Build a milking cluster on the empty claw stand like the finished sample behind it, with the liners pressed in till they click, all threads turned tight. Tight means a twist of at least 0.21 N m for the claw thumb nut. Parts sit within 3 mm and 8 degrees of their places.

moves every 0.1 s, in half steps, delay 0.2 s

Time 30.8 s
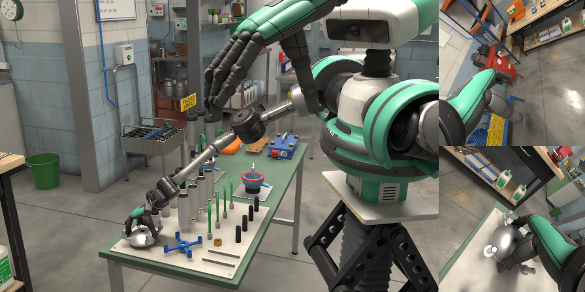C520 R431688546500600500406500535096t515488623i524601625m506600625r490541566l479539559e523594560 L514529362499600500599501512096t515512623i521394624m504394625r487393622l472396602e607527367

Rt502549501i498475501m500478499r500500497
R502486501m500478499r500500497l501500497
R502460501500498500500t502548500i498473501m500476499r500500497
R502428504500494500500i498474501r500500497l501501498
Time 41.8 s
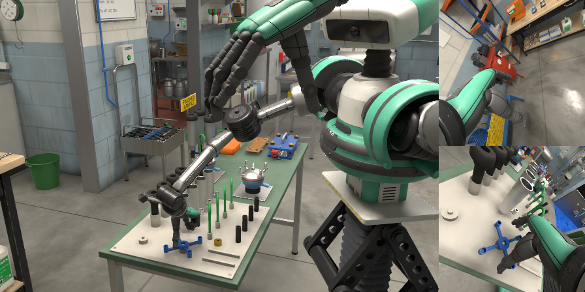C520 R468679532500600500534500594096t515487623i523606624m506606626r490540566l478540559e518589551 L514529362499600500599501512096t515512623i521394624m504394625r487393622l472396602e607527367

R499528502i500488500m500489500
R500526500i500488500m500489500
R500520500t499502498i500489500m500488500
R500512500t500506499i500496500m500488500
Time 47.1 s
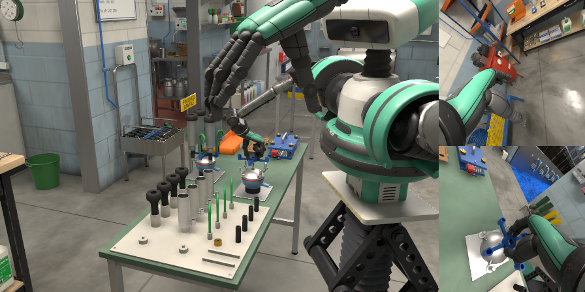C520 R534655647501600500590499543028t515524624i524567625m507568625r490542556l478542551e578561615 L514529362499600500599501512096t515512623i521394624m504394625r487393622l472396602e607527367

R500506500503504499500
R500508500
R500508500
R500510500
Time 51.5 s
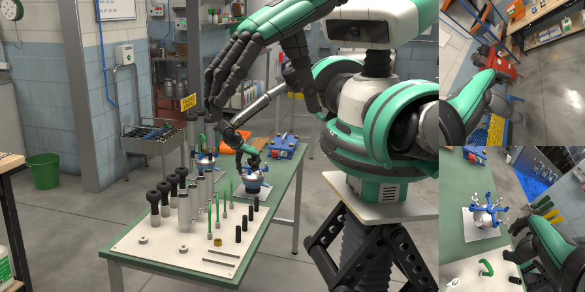C520 R525657614500600502587499549043t515518624i524575626m507575626r490540566l479539559e572563614 L514529362499600500599501512096t515512623i521394624m504394625r487393622l472396602e607527367

R467526381498492499500e428528472
R467528381500492500500
R465528382499492502500
R466532383497490501500
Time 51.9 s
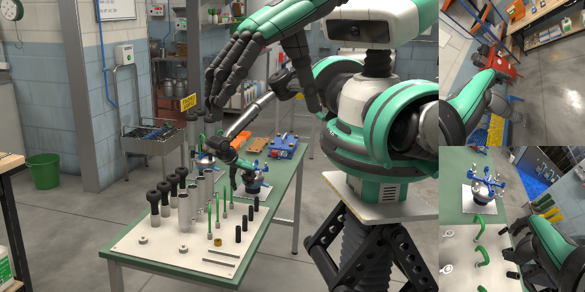C520 R518663589500600502584499554043t515518624i524575626m507575626r490540566l479539559e558570609 L514529362499600500599501512096t515512623i521394624m504394625r487393622l472396602e607527367

R460532386497490501500
R453536389498488499500
R446542396498488499500
R439548406497490501500
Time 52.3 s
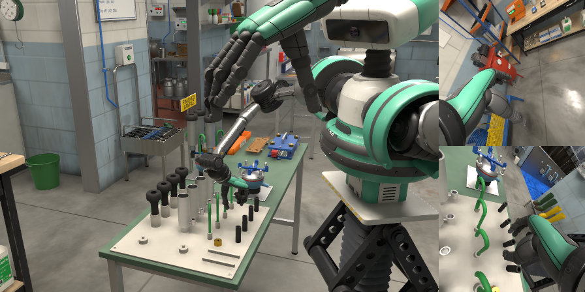C520 R510670564500600501580500559043t515518624i524575626m507575626r490540566l479539559e542578598 L514529362499600500599501512096t515512623i521394624m504394625r487393622l472396602e607527367

R441552421499492502500
R450552437499496502500
R467540459
R485518483
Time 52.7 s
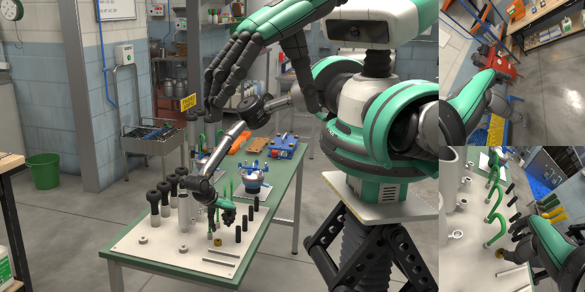C520 R498680546501600501576499565043t515518624i524575626m507575626r490540566l479539559e529588580 L514529362499600500599501512096t515512623i521394624m504394625r487393622l472396602e607527367

hold
hold
R501500503
hold
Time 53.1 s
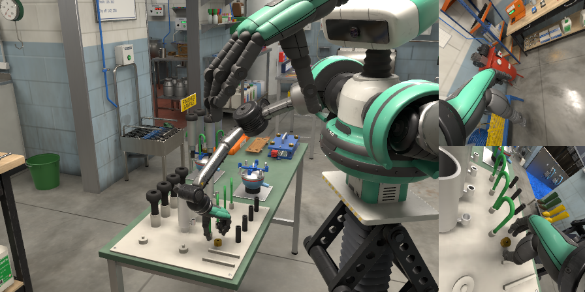C520 R495684542500600500576500565043t515518624i524575626m507575626r490540566l479539559e526591572 L514529362499600500599501512096t515512623i521394624m504394625r487393622l472396602e607527367

R502502501t500503500i500497500m499497500
R506510502500502500500i500498500m499497499
R511518502t501509498i500496499m500495498r500501498l500500499
R509524501500502500500t500501500i500499500m500499500r500501500l501500500
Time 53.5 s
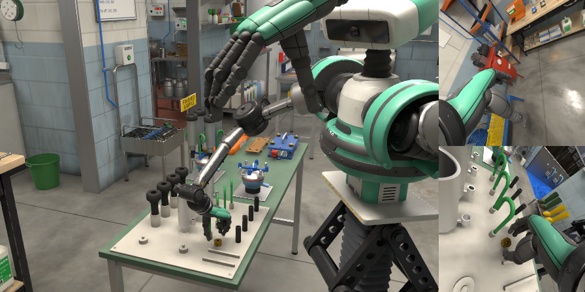C520 R495684542500600500576500564040t515519624i524574626m506573626r490540566l479539559e526591572 L514529362499600500599501512096t515512623i521394624m504394625r487393622l472396602e607527367

R504526500t501505499i500496499m500497499r500500499l501500499
R503522499t500498501i500500501m500501501r500500501l500500501
R502516501i500501500
Rr500500501
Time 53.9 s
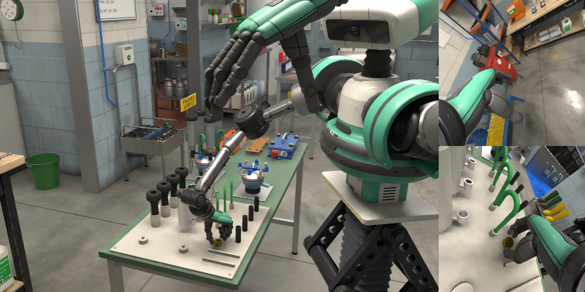C520 R496689542500600500577500563031t515524624i524570625m506570624r490540565l479539559e527594571 L514529362499600500599501512096t515512623i521394624m504394625r487393622l472396602e607527367

R500502500
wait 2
Rt500506500i500496500m500495500
hold
Rt500505500i500496500m500494500
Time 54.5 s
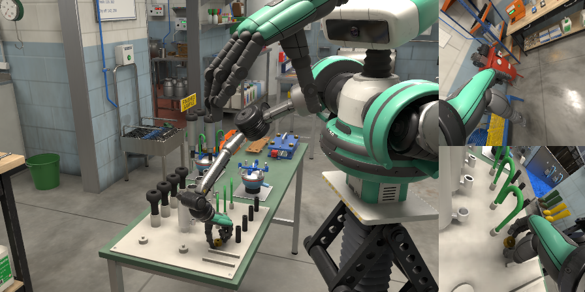C520 R497691542500600500577500563035t515522624i524572625m506572625r490540566l478539560e527595570 L514529362499600500599501512096t515512623i521394624m504394625r487393622l472396602e607527367

Rt500505500i500496500m500494500
Ri500496500m500494500
Rt500500499i500496500m500500499
Rt500499499i500498500
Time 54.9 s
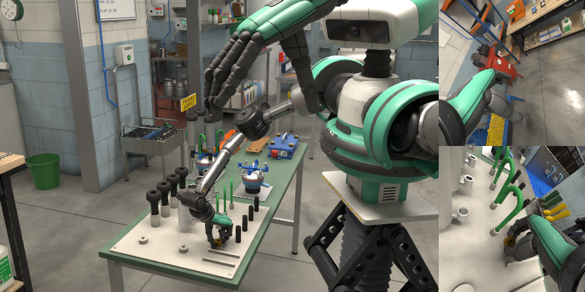C520 R497691542500600500577500563024t515528625i524567625m506566626r490540566l478539560e527595570 L514529362499600500599501512096t515512623i521394624m504394625r487393622l472396602e607527367

Rt500509498m500495498r500500499l501500499
Rt501516497i499496499m500491498r500500497l501500497
hold
R500484500r500500497l501500497
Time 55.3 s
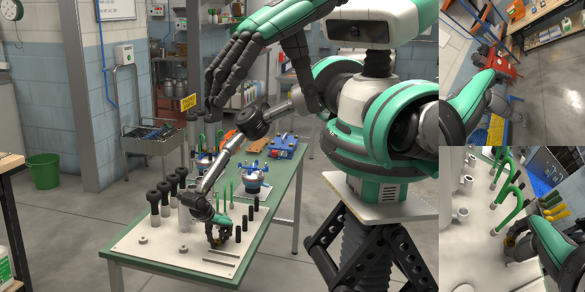C520 R497691542500600500577500563023t515527624i524565625m506565625r490540566l479539560e527595570 L514529362499600500599501512096t515512623i521394624m504394625r487393622l472396602e607527367

R502458501500498500500i499495498r500500497l501500497
R503426509
R510402525m499491496r500500497l500500498
R518402552500506500500t501515495i499494498l500500498e522440576
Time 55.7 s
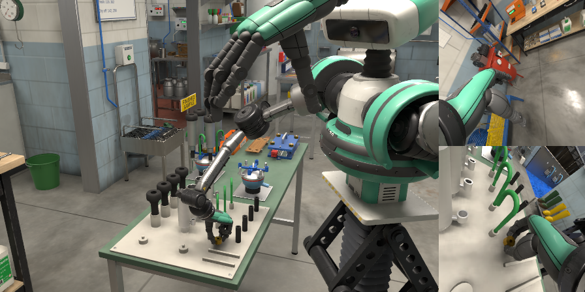C520 R497687542500600500577500564021t516529625i524565625m507564626r490540562l479539556e527593572 L514529362499600500599501512096t515512623i521394624m504394625r487393622l472396602e607527367

R532418583501518498500t501517495i499493498m500490496r500501497l500501498
R544438609499528497500t500518494m500490496l500501498
R548456621499534497500r500501498
R548470624501536498500r500501498l500501499
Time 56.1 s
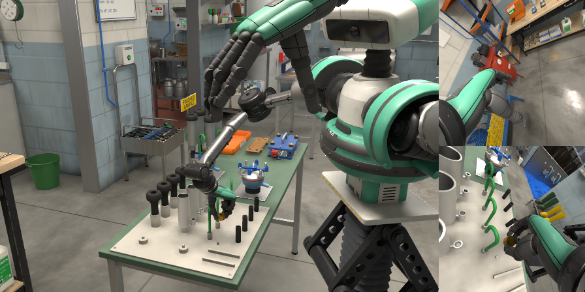C520 R500668552499600500580500560020t516529624i523565625m506564626r490540559l479540553e532581587 L514529362499600500599501512096t515512623i521394624m504394625r487393622l472396602e607527367

R548478624501536498500
R547480626501536498500
R547482626500536500500t500517495r499502499l500501499
R546482628500536500500
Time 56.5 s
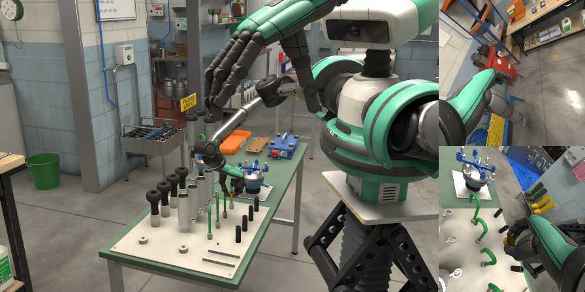C520 R510661578500600500592500538020t516530624i523565625m506564626r490542556l478541551e549573604 L514529362499600500599501512096t515512623i521394624m504394625r487393622l472396602e607527367

R545484629501536498500
R543486628501536498500
R541488629501536498500
R541488629501538498500
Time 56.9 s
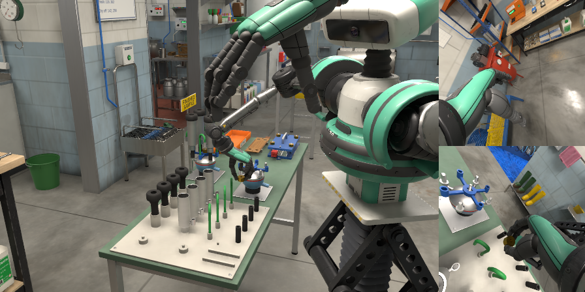C520 R520657605500600499599500513020t516529624i523565625m506564625r490543556l478542550e564567612 L514529362499600500599501512096t515512623i521394624m504394625r487393622l472396602e607527367

R542490627503538499500
R539494616502538501500
R536496599502538501500
R525498568503528499500
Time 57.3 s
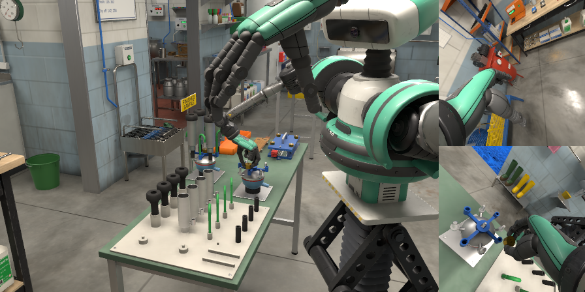C520 R529655632501600499599499485020t516529624i523565625m506564625r490543556l478542550e569564613 L514529362499600500599501512096t515512623i521394624m504394625r487393622l472396602e607527367

R511498531503514499500t499517495m500489496
hold
hold
hold
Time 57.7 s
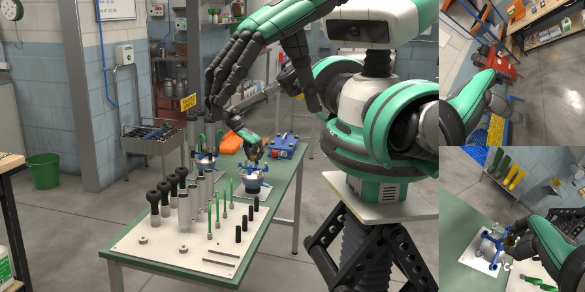C520 R534655647501600499594499466020t516529624i523565625m506564626r490543556l478542550e567567613 L514529362499600500599501512096t515512623i521394624m504394625r487393622l472396602e607527367

hold
R502500501
R502502501497500501500
R502504501494500501500
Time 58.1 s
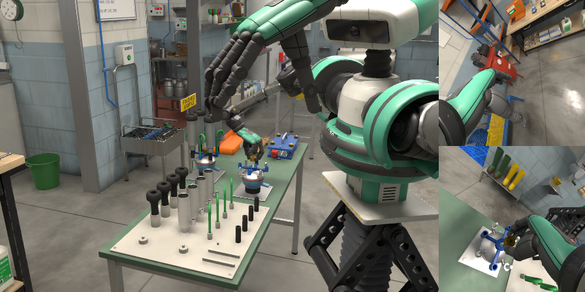C520 R534655647501600500594499465020t515529624i523565625m506564626r490543556l478542550e567566613 L514529362499600500599501512096t515512623i521394624m504394625r487393622l472396602e607527367

R500504500494500501500
R500504500496500502500
R501504503495500504500
R501504503
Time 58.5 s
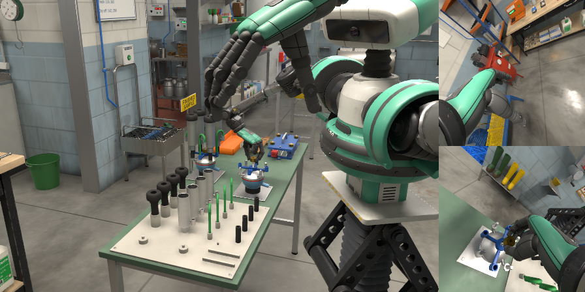C520 R534656647500600496594499466020t515529624i523565625m506564626r490543556l478542550e567567612 L514529362499600500599501512096t515512623i521394624m504394625r487393622l472396602e607527367

R500506500
R500508500
R500510500
R501510498
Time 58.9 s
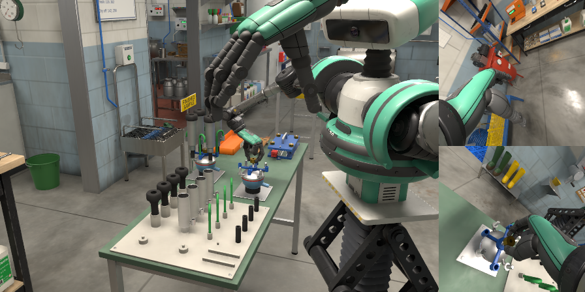C520 R534657647498600494594500466020t515529624i523565625m506564626r490543556l478542550e566568612 L514529362499600500599501512096t515512623i521394624m504394625r487393622l472396602e607527367

R501512498
R500512500m499488495
R499510502
R500508500
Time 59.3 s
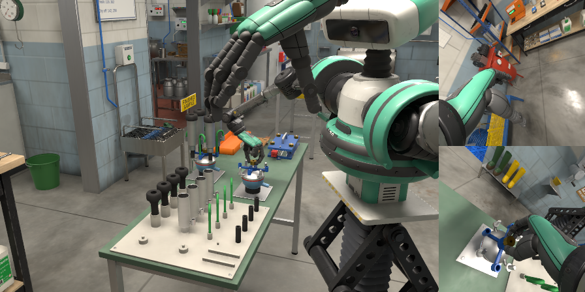C520 R534660647498600494594500466020t515529624i523565625m506564626r490543556l478542550e565569612 L514529362499600500599501512096t515512623i521394624m504394625r487393622l472396602e607527367

R500506500
R500502500
R500500500
hold
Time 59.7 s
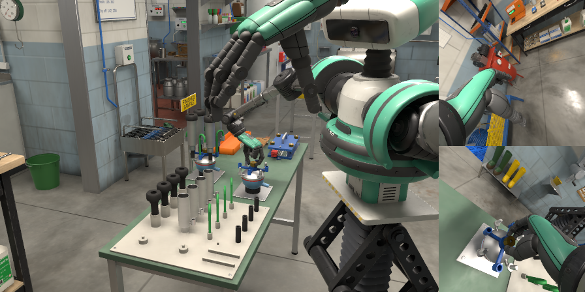C520 R534661647498600494594500465020t515529624i523565625m505563626r490543556l478542550e564570611 L514529362499600500599501512096t515512623i521394624m504394625r487393622l472396602e607527367

hold
hold
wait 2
R500500500497526501500
R500500500497556501500
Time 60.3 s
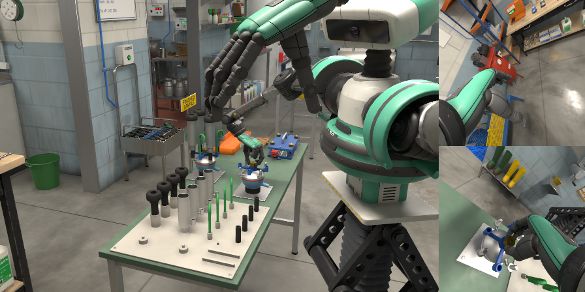C520 R534661647498600495594500466020t515529624i523565625m505563626r490543556l478542550e564570611 L514529362499600500599501512096t515512623i521394624m504394625r487393622l472396602e607527367

R501500498500576500500
R501500498501586498500
R501500498500596500500
R501502498500602500500
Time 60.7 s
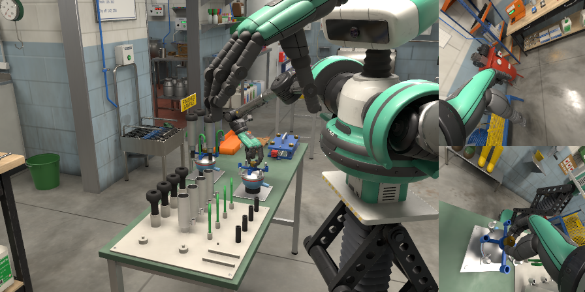C520 R534661647496600495572499431020t515529624i523565625m505563626r490543556l478542550e562573610 L514529362499600500599501512096t515512623i521394624m504394625r487393622l472396602e607527367

R501502498500604500500
R501502498500604500500
R501502498501606503500
R501502498501606503500
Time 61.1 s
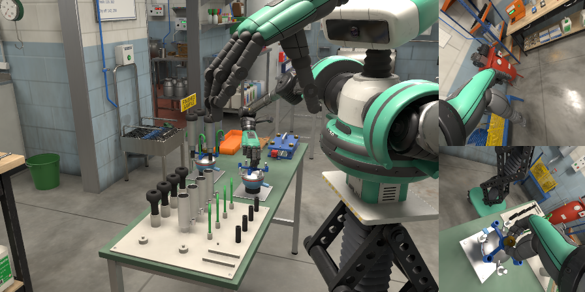C520 R534661647495600498507498400020t515529624i523564625m505563625r490543556l478542550e566574611 L514529362499600500599501512096t515512623i521394624m504394625r487393622l472396602e607527367

R499502497500604500500
R501502498500600500500t499516495i499494499m500488494e553430503
R501502498500590500500
R501502498500574500500
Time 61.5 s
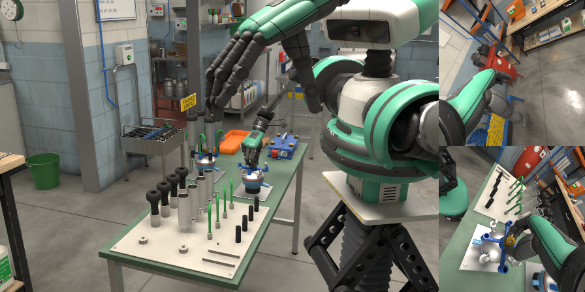C520 R534661647495600502436498423020t515529624i523564625m505563625r490543556l478542550e577559615 L514529362499600500599501512096t515512623i521394624m504394625r487393622l472396602e607527367

R501502498500544500500
hold
Rt502517495
hold
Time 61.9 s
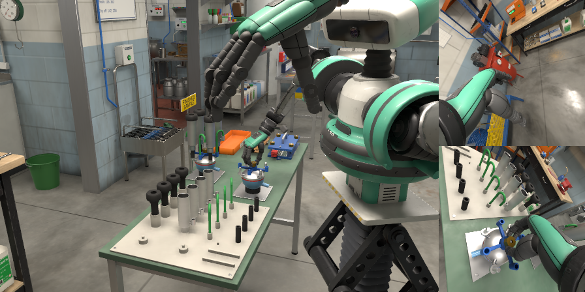C520 R534661647496600503409498458020t513529624i523564625m506563625r490543556l478542550e585550614 L514529362499600500599501512096t515512623i521394624m504394625r487393622l472396602e607527367

R500500500500500500500
hold
Rt503517495
hold
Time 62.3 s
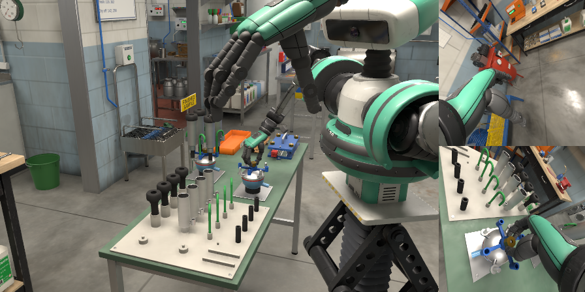C520 R534661647496600503409498459020t513529624i523564625m506563625r490543556l478542550e585549614 L514529362499600500599501512096t515512623i521394624m504394625r487393622l472396602e607527367

R500500500500500500500
hold
hold
hold
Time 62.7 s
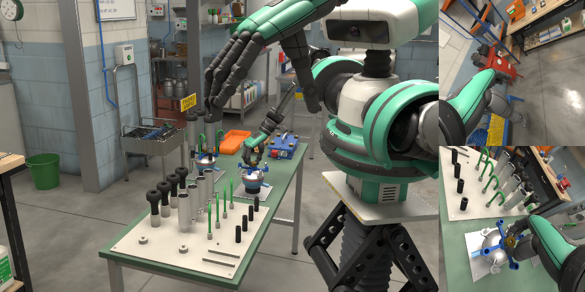C520 R534661647496600503409498459020t514529624i523564625m506563625r490543556l478542550e585549614 L514529362499600500599501512096t515512623i521394624m504394625r487393622l472396602e607527367

Ri499495499
Rt501508498i500498499m500494498
R502500501500498500500t500499500i500500499m500500501
Ri500501500m500501500
R503502499t500499500i500502500m500501499
R500502500502500501500t500498500i500502500m500502499
R500500500t500497500i500503500m500503500
Rt500492500i500509500m500510500r500499502l500499501
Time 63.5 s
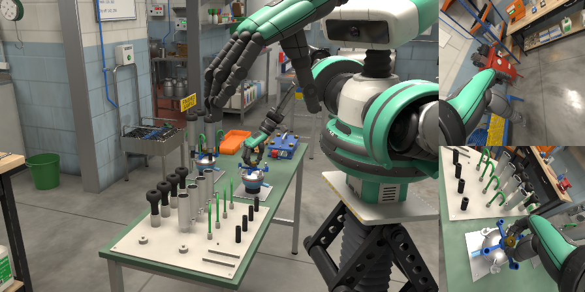C520 R534661647496600503409498458024t514527624i524566625m506566625r490543556l478542550e585550614 L514529362499600500599501512096t515512623i521394624m504394625r487393622l472396602e607527367

Rt501487500i500514501m500514500r500498506l501498505
Rt501484500i500517500m500516500r500499504l500498504
Rt501483500i500517500m501516500r501497504l501499505
Rt500483500i500517500m501517500r501498504l501499504
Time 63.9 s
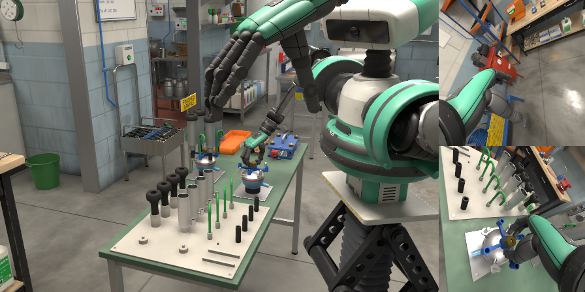C520 R534661647496600504409498458041t514519625i524575625m506575625r490542558l478541552e586550614 L514529362499600500599501512096t515512623i521394624m504394625r487393622l472396602e607527367

Rt500485500i500514500m500514500l501500504
Ri500507500m500509500r500500502l500500502
Rr499500502l500500501
R500498500
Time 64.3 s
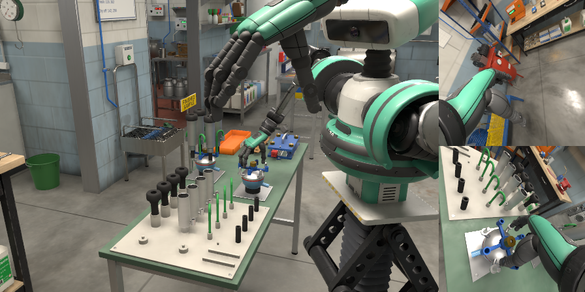C520 R534661647496600504409498458085t515497625i524598626m506597625r491539564l479539558e586550614 L514529362499600500599501512096t515512623i521394624m504394625r487393622l472396602e607527367

R502494501t500496499r500501501
R502488501500488500500r500501501
R500482500498470499500
R500480500499446497500t501500500
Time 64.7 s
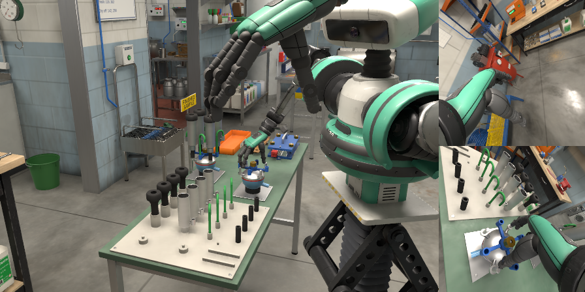C520 R534661647496600504409498458091t515494625i524600626m506600625r490540566l479539559e586549614 L514529362499600500599501512096t515512623i521394624m504394625r487393622l472396602e607527367

R497480501499422497500t500501500
R497484501499404497500t500501500
R497488501500396496500
R500494500500392496500
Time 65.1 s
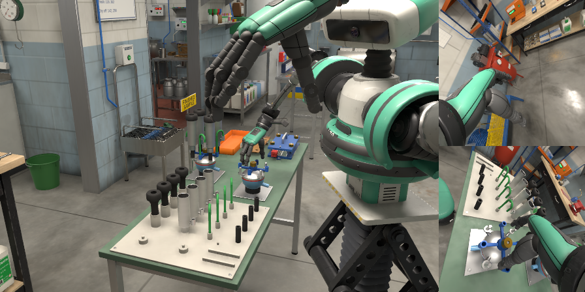C520 R534657647495600503431499428092t515493624i524600626m506600625r490540566l479539559e582552615 L514529362499600500599501512096t515512623i521394624m504394625r487393622l472396602e607527367

R500496500500390496500
R500500500500390496500
R497500501500390496500
R496500500500390496500
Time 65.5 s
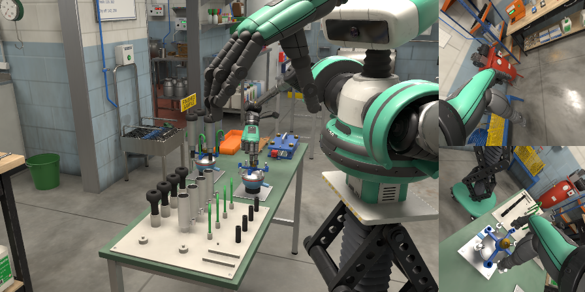C520 R534655647496600500501500400092t515493624i524600626m506600625r490540566l479539559e572565614 L514529362499600500599501512096t515512623i521394624m504394625r487393622l472396602e607527367

R496498500499392497500
R497498501499402497500
R498498499501416498500
R498500499501444498500
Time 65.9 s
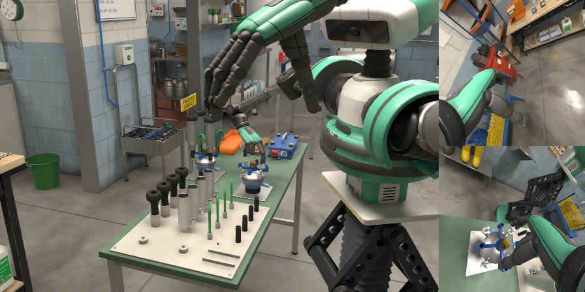C520 R534655647499600499572500430092t515493624i524600626m506600625r490540566l479539559e567569612 L514529362499600500599501512096t515512623i521394624m504394625r487393622l472396602e607527367

R498500499501476498500
hold
R498500499500500500500
hold
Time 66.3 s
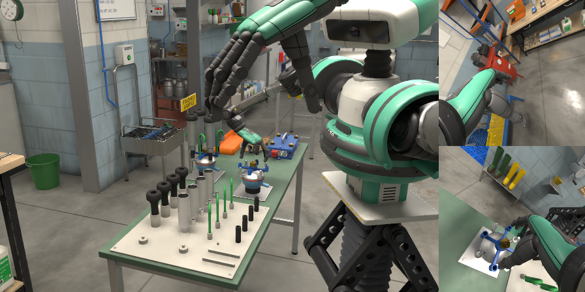C520 R534655647500600500594500466092t515493624i524600626m506600625r490540566l479539559e569567613 L514529362499600500599501512096t515512623i521394624m504394625r487393622l472396602e607527367

R509502497
R527506491
R534512488
R530514491
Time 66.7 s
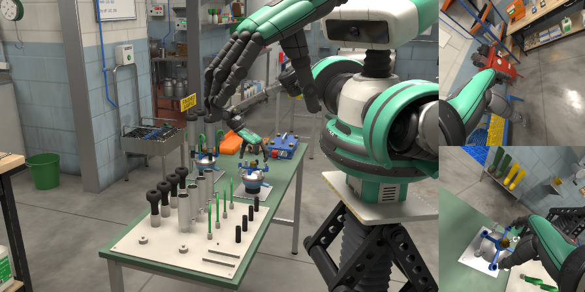C520 R535655647500600500594500466092t515493624i524600626m506600625r490540566l479539559e569566613 L514529362499600500599501512096t515512623i521394624m504394625r487393622l472396602e607527367

R516520494
R508524498
R507522500
R515512503
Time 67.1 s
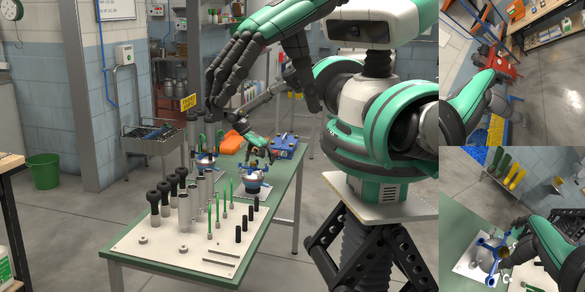C520 R540658645500600500594500466092t515493624i524600626m506600625r490540566l479539559e572564614 L514529362499600500599501512096t515512623i521394624m504394625r487393622l472396602e607527367

R524504504
R528500504
R531498503
R530500498t501506502
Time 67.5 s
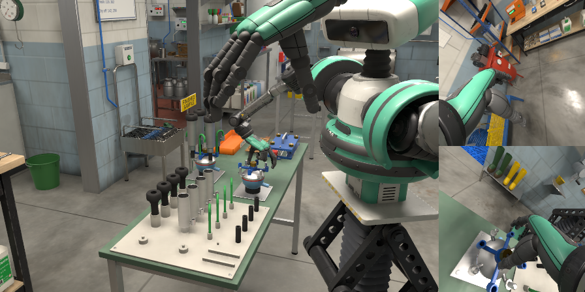C520 R543662645500600500594500466094t515491624i524600626m506600625r490540566l479539559e572564614 L514529362499600500599501512096t515512623i521394624m504394625r487393622l472396602e607527367

R527498491t499509503
R522500481t497511503
R512500474t495511503
R500500471t493509501
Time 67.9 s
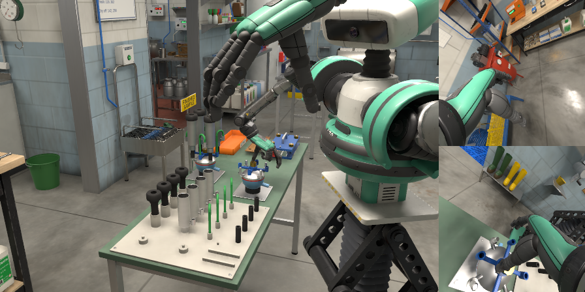C520 R548662646500600500594500465096t519487623i524600626m506600625r490540566l479539559e575561614 L513529362499600500599501512096t515512623i521394624m504394625r487393622l472396602e607527367

R489500474t490505500
R481500478t490500499
R477500488t494496498
R473500497t495493498
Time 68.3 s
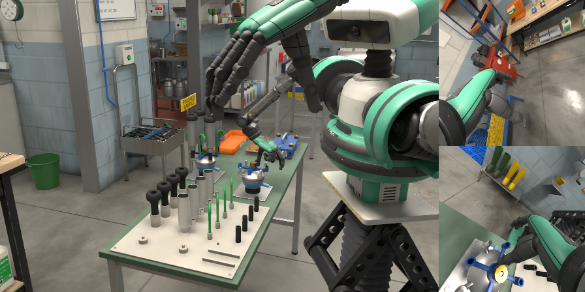C520 R550662641500600500594500465084t516501626i524600626m506600625r490540566l479539559e576558615 L514529362499600500599501512096t515512623i521394624m504394625r487393622l472396602e607527367

R473500509t497490498
R477500516t501488498
R488500523t504488498
R497500527t507489499
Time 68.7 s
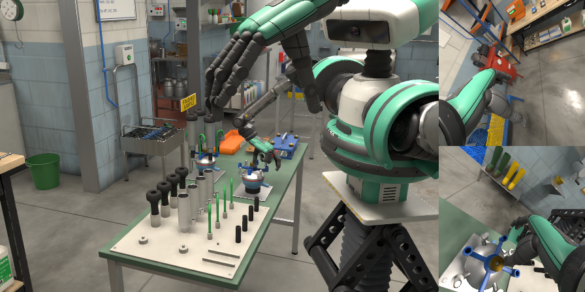C520 R545662639500600500594500466083t508502625i524600626m506600625r490540566l479539559e574561614 L514529362499600500599501512096t515512623i521394624m504394625r487393622l472396602e607527367

R509500527t510493500
R518500524t511497501
R525500514t510503502
R528500504t508507503
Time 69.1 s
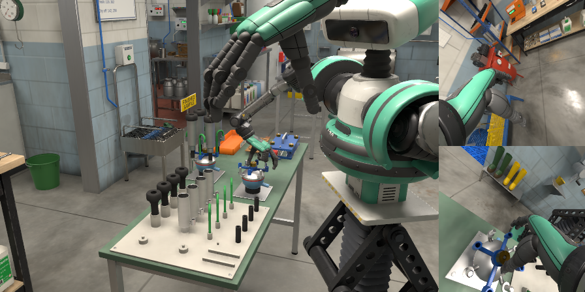C520 R544662644500600500594500466096t508486622i524600626m506600625r490540566l479539559e573563614 L513529362499600500599501512096t515512623i521394624m504394625r487393622l472396602e607527367

R526500493t505510503
R520500484t501512503
R512498477t497512503
R503500473t494509502
